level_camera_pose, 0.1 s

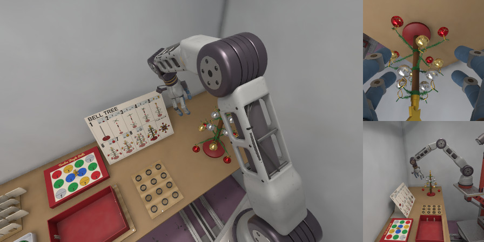R 20 613 595, 39 92 -2, 10 -2 99, 80, tips 19 -48 147, 18 48 147, -18 48 147, -18 -48 147. Base. Camera 939, 0 78 63, 100 0 0
R505653399539592498510498599080t500500500i500500500m500500500r500500500 B500500500

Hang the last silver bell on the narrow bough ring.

R505653399539592498510498599099t500490500i500510500m500510500r500490500
